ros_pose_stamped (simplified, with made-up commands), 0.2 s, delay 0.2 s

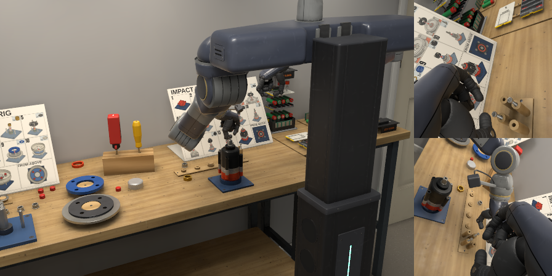R 501 -196 274, -1 0 -100, 31 95 -1, 6, tips 17 32 107, 18 63 108, 7 43 74, -10 40 66, -21 39 59. L 609 -94 99, 5 -9 -99, -55 83 -10, 9, tips 17 -30 106, 18 -64 108, 7 -44 74, -10 -40 66, -22 -40 59. Base. Camera -891 692 743, 85 -39 -36, -42 -91 -2
right_pose: {position: {x: 0.5006, y: -0.1964, z: 0.2736}, orientation: {x: -0.155, y: -0.988, z: 0.003, w: 0.007}}
right_gripper: {position: 0.0065}
right_thumb: {thumb_x: 0.0175, thumb_y: 0.0316, thumb_z: 0.1066}
right_index: {index_x: 0.0177, index_y: 0.0631, index_z: 0.1081}
right_middle: {middle_x: 0.0065, middle_y: 0.0431, middle_z: 0.0738}
right_ring: {ring_x: -0.0103, ring_y: 0.0399, ring_z: 0.0661}
right_little: {little_x: -0.0212, little_y: 0.0392, little_z: 0.0593}
left_pose: {position: {x: 0.6093, y: -0.0939, z: 0.0993}, orientation: {x: -0.286, y: 0.957, z: -0.050, w: 0.014}}
left_gripper: {position: 0.0090}
left_thumb: {thumb_x: 0.0172, thumb_y: -0.0298, thumb_z: 0.1061}
left_index: {index_x: 0.0179, index_y: -0.0639, index_z: 0.1079}
left_middle: {middle_x: 0.0066, middle_y: -0.0437, middle_z: 0.0743}
left_ring: {ring_x: -0.0097, ring_y: -0.0399, ring_z: 0.0659}
left_little: {little_x: -0.0217, little_y: -0.0395, little_z: 0.0591}
base: {forward: 0.0000, left: 0.0000, turn_left: 0.000}

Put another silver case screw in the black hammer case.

right_pose: {position: {x: 0.5007, y: -0.1966, z: 0.2735}, orientation: {x: -0.156, y: -0.988, z: 0.002, w: 0.006}}
right_thumb: {thumb_x: 0.0175, thumb_y: 0.0307, thumb_z: 0.1063}
right_index: {index_x: 0.0177, index_y: 0.0633, index_z: 0.1081}
right_middle: {middle_x: 0.0065, middle_y: 0.0431, middle_z: 0.0737}
right_ring: {ring_x: -0.0104, ring_y: 0.0406, ring_z: 0.0653}
right_little: {little_x: -0.0208, little_y: 0.0390, little_z: 0.0591}
left_pose: {position: {x: 0.6068, y: -0.0921, z: 0.0597}, orientation: {x: -0.286, y: 0.957, z: -0.049, w: 0.013}}
left_gripper: {position: 0.0089}
left_thumb: {thumb_x: 0.0172, thumb_y: -0.0297, thumb_z: 0.1061}
left_index: {index_x: 0.0178, index_y: -0.0637, index_z: 0.1079}
left_middle: {middle_x: 0.0066, middle_y: -0.0437, middle_z: 0.0744}
left_ring: {ring_x: -0.0097, ring_y: -0.0398, ring_z: 0.0659}
left_little: {little_x: -0.0212, little_y: -0.0396, little_z: 0.0584}
base: {forward: -0.0001, left: 0.0000, turn_left: 0.000}
